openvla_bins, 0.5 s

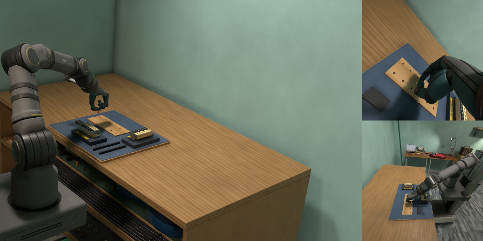R -303 -34 2031, -9 92 39, 74 -20 65, 0, tips 15 32 90, 16 45 92, 5 36 58. Base. Camera 843, 10 -92 -38

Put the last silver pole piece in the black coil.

126 151 56 128 128 128 0 128 128 128 128 128 128 128 128 128 128 128 128
